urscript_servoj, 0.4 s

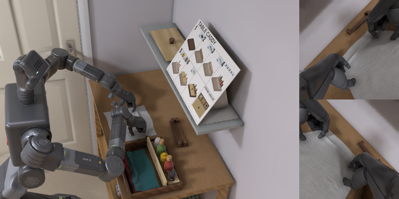R joints 61 5 -70 87 25 -80 58, 512 93 15, -1 3 -100, 97 25 0, 21, tips 15 22 124, 15 72 125, 6 43 74, -10 40 66, -21 39 60. L joints 68 63 -80 106 -127 50 -140, 508 271 15, -1 -3 -100, -97 24 0, 22, tips 16 -21 124, 15 -72 126, 6 -43 74, -10 -40 66, -21 -39 59. Torso joints 256. Base. Camera 142 -1325 1468, 22 73 -64, 96 -28 2
servoj([1.0590, 0.0908, -1.2230, 1.5176, 0.4381, -1.3949, 1.0049]) # right
rq_move(199) # right
set_thumb([0.015, 0.022, 0.124]) # right
set_index([0.015, 0.072, 0.125]) # right
set_middle([0.006, 0.043, 0.074]) # right
set_ring([-0.010, 0.040, 0.066]) # right
set_little([-0.021, 0.039, 0.060]) # right
servoj([1.1907, 1.0970, -1.3912, 1.8571, -2.2088, 0.8648, -2.4422]) # left
rq_move(198) # left
set_thumb([0.016, -0.021, 0.124]) # left
set_index([0.015, -0.072, 0.126]) # left
set_middle([0.006, -0.043, 0.074]) # left
set_ring([-0.010, -0.040, 0.066]) # left
set_little([-0.021, -0.039, 0.059]) # left
set_torso([0.256])
set_base([0.000, 0.000, 0.0000])

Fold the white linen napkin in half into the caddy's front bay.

servoj([1.0570, 0.0898, -1.2253, 1.5111, 0.4376, -1.3917, 1.0037]) # right
rq_move(225) # right
set_thumb([0.015, 0.029, 0.124]) # right
set_index([0.015, 0.065, 0.125]) # right
set_little([-0.021, 0.040, 0.060]) # right
servoj([1.1880, 1.0955, -1.3934, 1.8548, -2.2093, 0.8644, -2.4423]) # left
rq_move(231) # left
set_thumb([0.015, -0.032, 0.124]) # left
set_index([0.015, -0.065, 0.126]) # left
set_middle([0.006, -0.043, 0.075]) # left
set_little([-0.021, -0.040, 0.059]) # left
